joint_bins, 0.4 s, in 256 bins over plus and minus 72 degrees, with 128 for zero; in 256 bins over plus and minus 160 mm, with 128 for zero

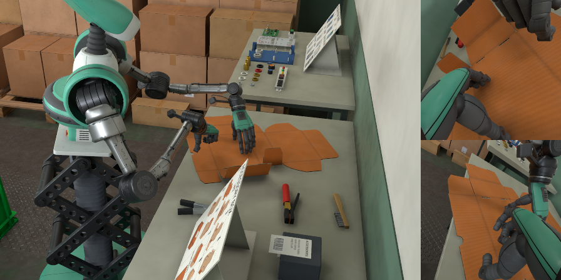R joints 26 28 -42 121 38 -69 4, 405 12 47, 0 12 -99, 63 77 9, 29, tips 15 16 107, 16 78 108, 6 44 74, -10 40 66, -21 39 60. L joints 51 20 -38 69 72 -76 -62, 561 65 15, 3 -3 -100, -10 99 -4, 96, tips 15 12 123, 21 -106 124, 3 -106 125, -13 -107 122, -28 -104 102. Torso joints 237. Base. Camera 157 -1586 993, 15 86 -49, 99 -16 2

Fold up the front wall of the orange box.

116 134 125 136 121 134 129 80 128 128 128 128 128 128 128 128 128 128 128 128 128 128 128 128 128 128 128 128 128 128 234 127 128 127 128 128 128 129 127 129 128 128 128 128 128 128 128 128 128 128
